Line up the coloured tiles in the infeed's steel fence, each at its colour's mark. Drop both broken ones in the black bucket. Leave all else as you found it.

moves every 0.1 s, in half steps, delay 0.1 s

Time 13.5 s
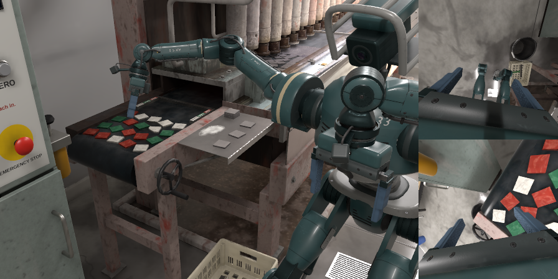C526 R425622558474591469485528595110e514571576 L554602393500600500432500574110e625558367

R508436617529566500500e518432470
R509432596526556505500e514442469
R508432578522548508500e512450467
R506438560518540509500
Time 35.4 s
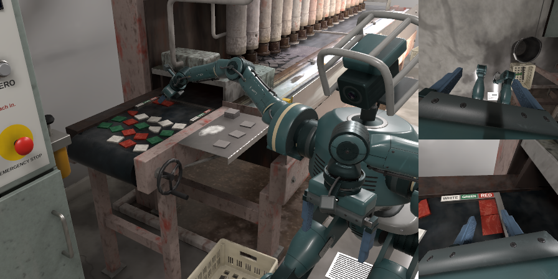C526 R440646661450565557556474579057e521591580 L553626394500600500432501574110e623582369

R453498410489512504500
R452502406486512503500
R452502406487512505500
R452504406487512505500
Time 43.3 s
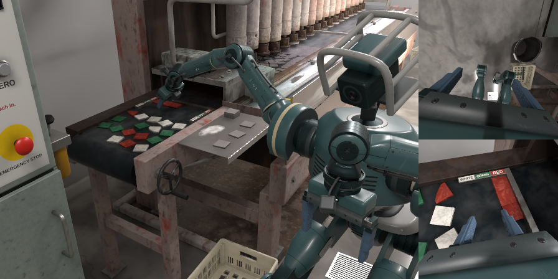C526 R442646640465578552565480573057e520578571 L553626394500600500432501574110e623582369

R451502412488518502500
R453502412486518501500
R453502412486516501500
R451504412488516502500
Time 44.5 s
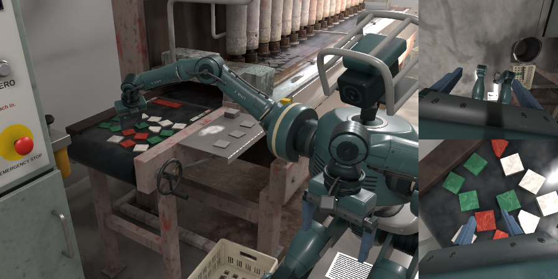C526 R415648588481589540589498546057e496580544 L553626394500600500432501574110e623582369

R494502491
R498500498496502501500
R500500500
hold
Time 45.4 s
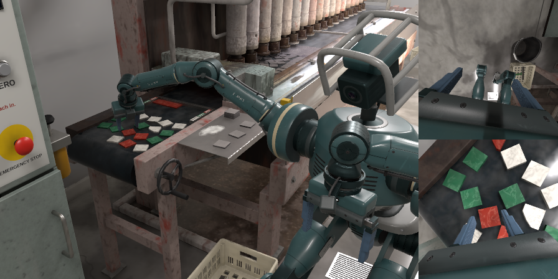C526 R414650588483591538591500541057e493583544 L553626394500600500432500574110e623582369

R497526505
R500514500
hold
hold
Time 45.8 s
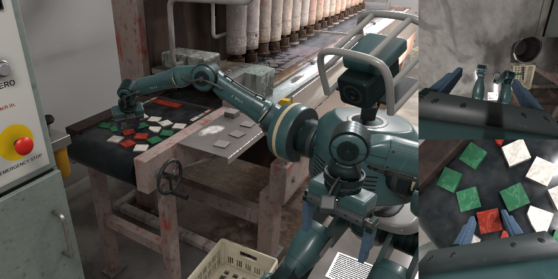C526 R413654589483591539591500541057e492586545 L553626394500600500432500574110e623582369

R500504500500500500485
hold
hold
hold
hold
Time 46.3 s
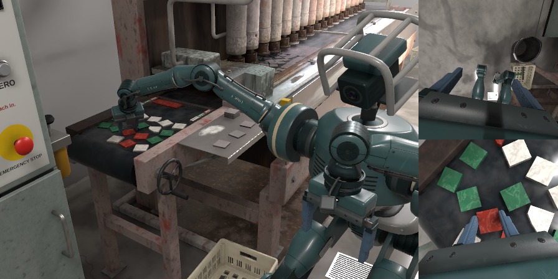C526 R413654589482590539591500541046e492586545 L553626394500600500432500574110e623582369

hold
R500490502
R505476505500498498500
R520468527500492500500
R541472551500484500500
R560482573500480500500
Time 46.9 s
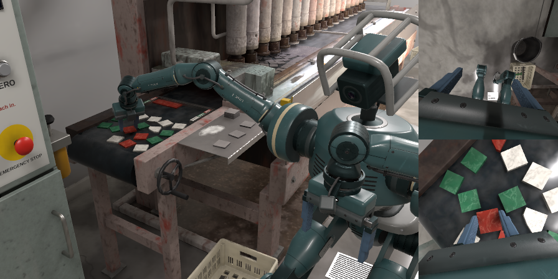C526 R415650591482591538590500543046e494583546 L553626394500600500432500574110e623582369

R568488582500480500500
R571494586500482498500
R571498588500482498500
R571500588500482500500
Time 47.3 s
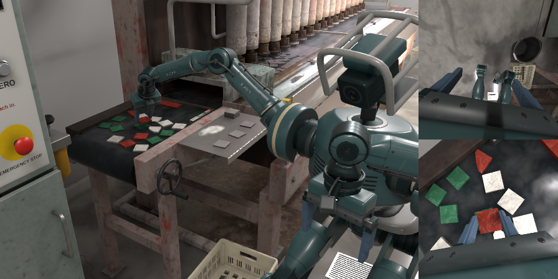C526 R428647607476591535583500556046e507577558 L553626394500600500432500574110e623582369

R571500588502482500500
R573500587502480500500
R571500588500480500500
R571500588500482500500
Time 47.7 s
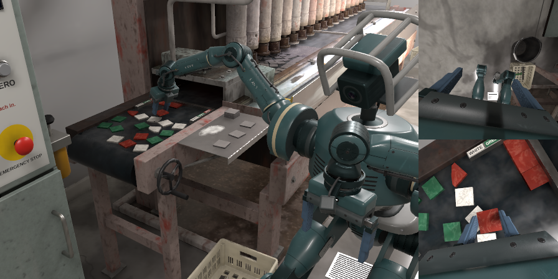C526 R442648625472591532575500567046e520577570 L553626394500600500432500574110e623582369

R568502584500482500500
R559502570502480498500
R543500552502480498500
R527500533500484500500
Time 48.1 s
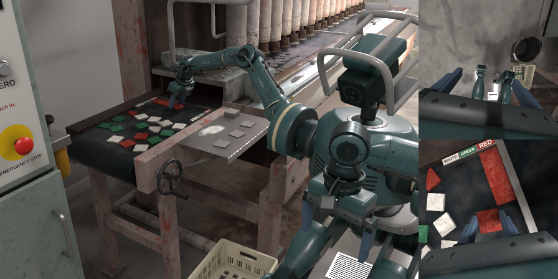C526 R456648642467591527564500576046e531582580 L553626394500600500432500574110e623582369

R516500519500488500500
R508500509500492500500
hold
R500500500500498500500
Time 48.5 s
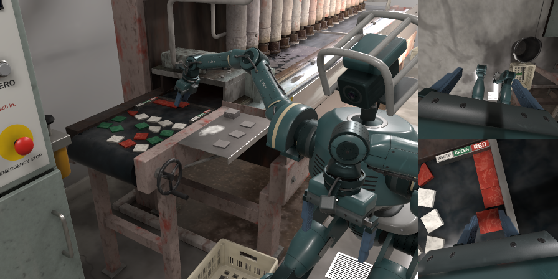C526 R461648647465591524557500582046e535586583 L553626394500600500432500574110e623582369

hold
hold
R500512502
R500526502498500502500
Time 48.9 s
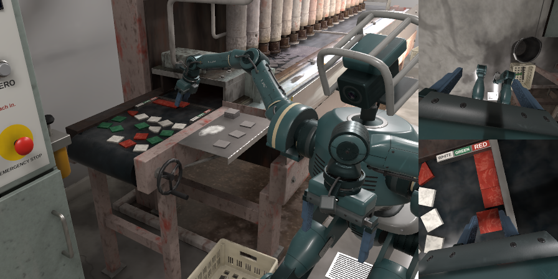C526 R461648647465591524556500583046e535586583 L553626394500600500432500574110e623582369

R498530502
R497522505
R493512507
R489506508500500500510
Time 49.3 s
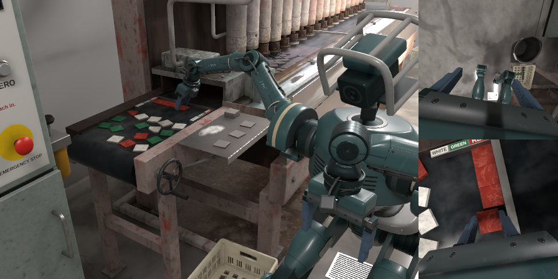C526 R460653647464590523556501583046e535589585 L553626394500600500432500574110e623582369

R493502504500500500507
R496500503
hold
R500500500502500498500
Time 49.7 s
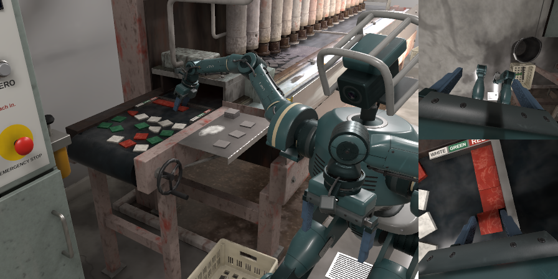C526 R459653648464590523556501583053e533590585 L553626394500600500432500574110e623582369

R499496496513500491500
R499492494525500485500
R497488495530500479500
R500488498529500480500
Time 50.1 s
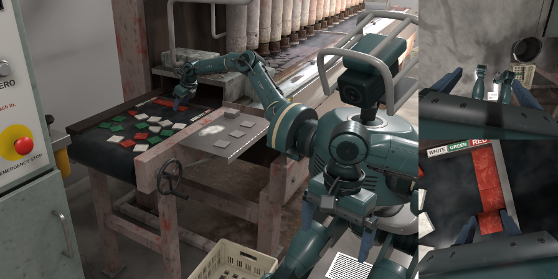C526 R459653648469590531556491582053e531586582 L553626394500600500432501574110e623582369

R509492514518500488500
R520496529
R517500525
R506502509500500500500
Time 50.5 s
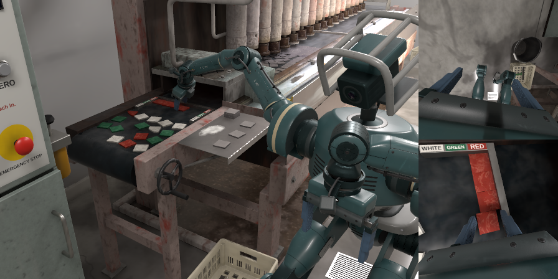C526 R461651650477587543554474580053e527583578 L553626394500600500432501574110e623582369

hold
hold
R497486496
R491474486500500500503
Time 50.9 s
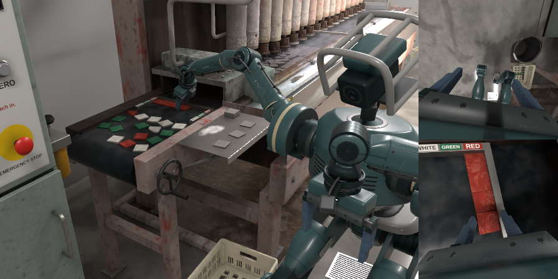C526 R461651652477587543554474580053e527583579 L553626394500600500432500574110e623582369

R480474461498504502500
R468488435495506503500
R458494415495506503500
R454498403495504505500
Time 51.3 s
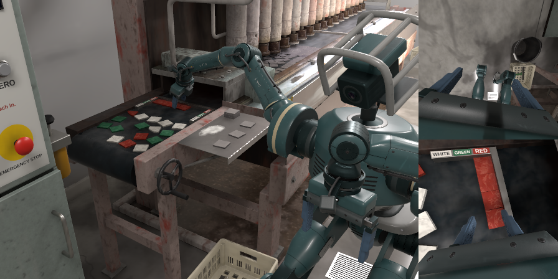C526 R458647644477588543556476579056e526578575 L553626394500600500432501574110e623582369

R453500399495504505500
R453502399493506506500
R451502400493506506500
R451502400493506506500
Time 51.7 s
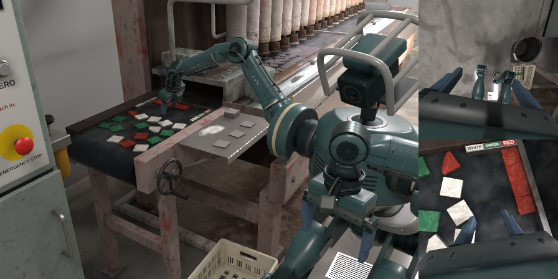C526 R448647624476588540560481578056e521571566 L553626394500600500432501574110e623582369

R453500399495506503500
R453502399495506503500
R453502401493504506500
R451502400493504506500
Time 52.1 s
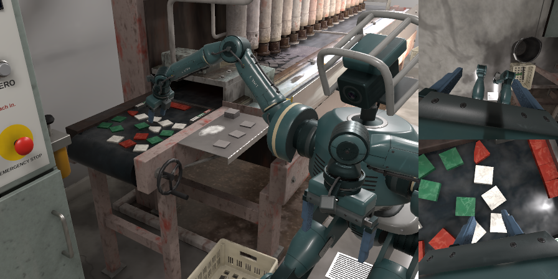C526 R438647603476589538564485575056e515567555 L553626394500600500432501574110e623582369

R451502400493506506500
R451502400495506505500e473504467
R453504401495506503500e479510486
R456504403493506504500e479516498
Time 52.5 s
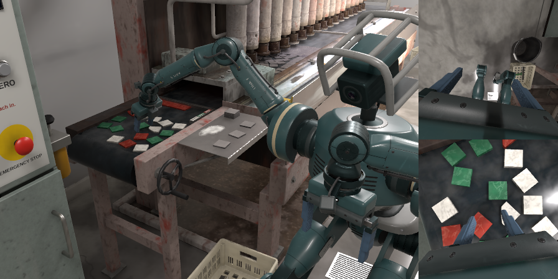C526 R428648582474590535567491573056e509567546 L553626394500600500432501574110e623582369

R461504418493506506500e483518506
R469500437493504506500e487518509
R482500461495504505500e491512506
R489500478495506505500
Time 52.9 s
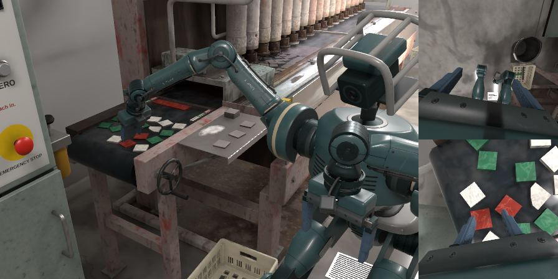C526 R420648565472591532571496571056e505570546 L553626394500600500432501574110e623582369

R496500491
R497500496496502503500
hold
hold
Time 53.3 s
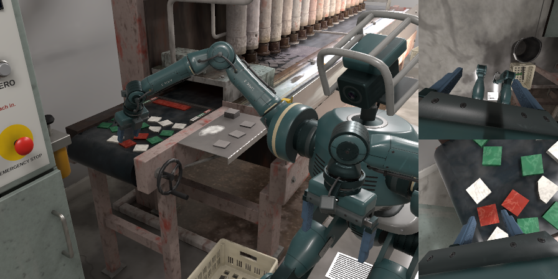C526 R418648562471591531573500569056e505571546 L553626394500600500432500574110e623582369

R493514506500498500500
R488526511502496500500
R492532510
R497524505
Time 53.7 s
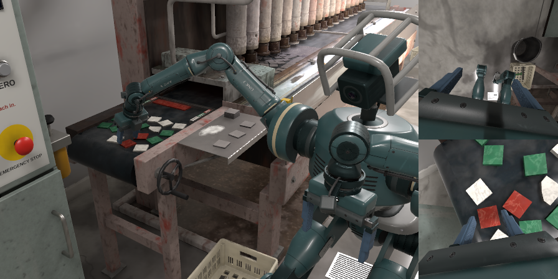C526 R417651563470591530572500569056e503573547 L553626394500600500432500574110e623582369

R500514500
R500506500
hold
R500504500500500500486
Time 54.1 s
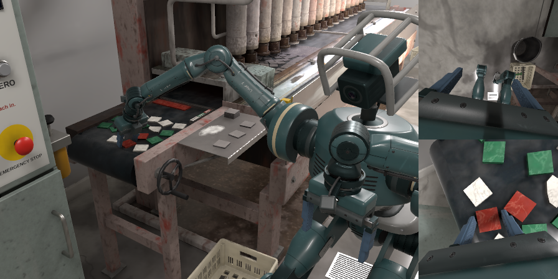C526 R417654563470590531572500570056e502574547 L553626394500600500432500574110e623582369

hold
R500504500500500498500
hold
hold
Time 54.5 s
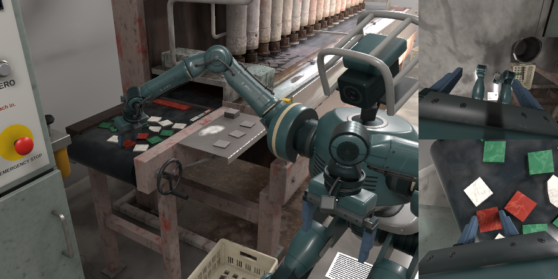C526 R417654563470590530572500570047e502574547 L553626394500600500432500574110e623582369

R502504500500500500495
hold
hold
R502490502
R505476505
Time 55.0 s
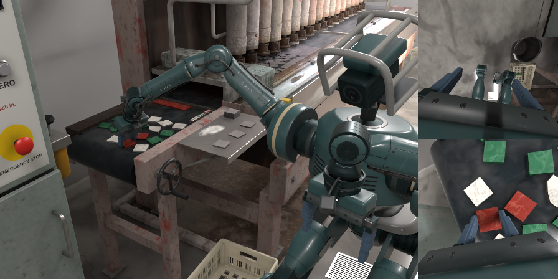C526 R417654563470590531572500570046e502574547 L553626394500600500432500574110e623582369

R518468527500498500500
R538474554500496500500
R552482575500494498500
R560488582500494498500
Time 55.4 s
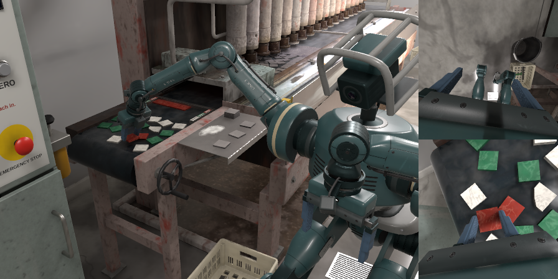C526 R421649569470590530571500571046e507571551 L553626394500600500432500574110e623582369

R562494585
R562498585502496500500
R560500586502494500500
R561500588500494500500
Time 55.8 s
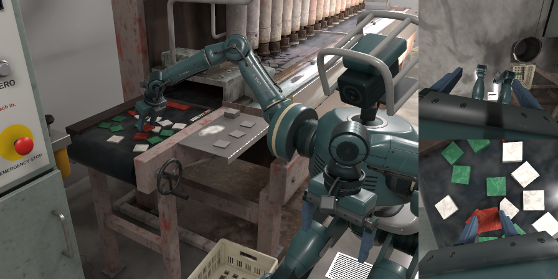C526 R433647586469591529568500573046e519569561 L553626394500600500432500574110e623582369

R561500588500496500500
R562500585500496500500
R562502585500494498500
R560500586500494498500
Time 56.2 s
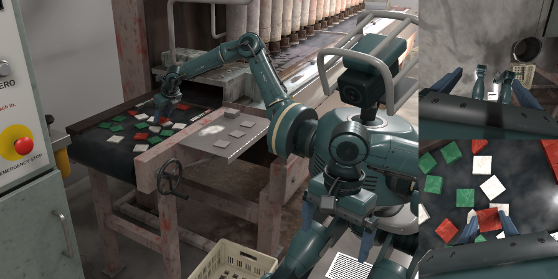C526 R446647604467590527565500576046e531570570 L553626394500600500432500574110e623582369

R560500586502496500500
R562500585502496500500
R560502586500494500500
R560502582500494500500
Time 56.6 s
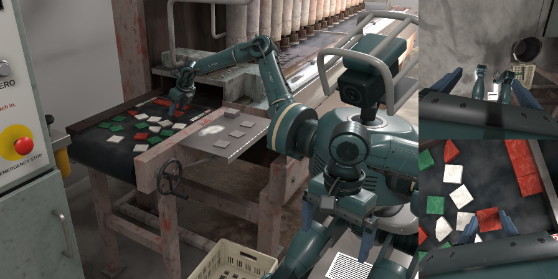C526 R458648622467590526562500579046e542575578 L553626394500600500432500574110e623582369

R551502571500494500500
R540500555
R526500536500496498500
R514500520502494500500
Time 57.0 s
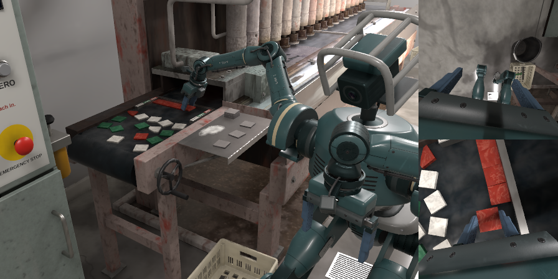C526 R469648637465591525558500581046e550581583 L553626394500600500432500574110e623582369

R506500509
R503500504500498500500
hold
hold
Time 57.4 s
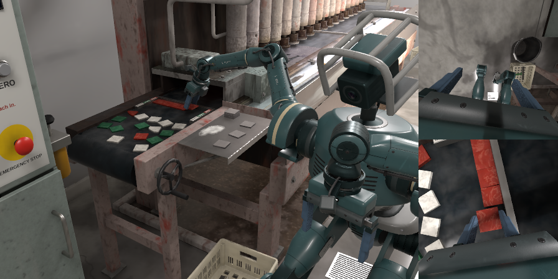C526 R471648639465590524556500583046e551583585 L553626394500600500432500574110e623582369

hold
R500510500
R502522500498502500500
R500528502
R496522503
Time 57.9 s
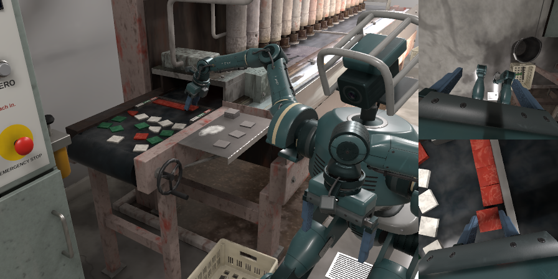C526 R471650639465591524556500583046e551584585 L553626394500600500432500574110e623582369

R489512506
R486504509500500500510
R489500508500500500507
hold
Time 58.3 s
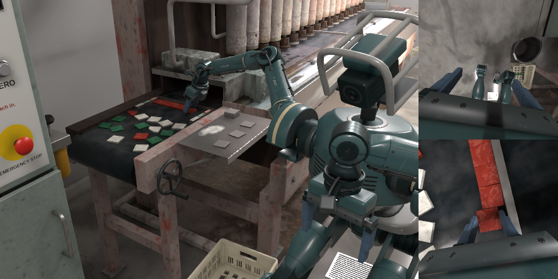C526 R470653641465591523557501582047e549586586 L553626394500600500432500574110e623582369

R500500500
R500500498502500500500
R500496498514500491500
R497492496525500485500
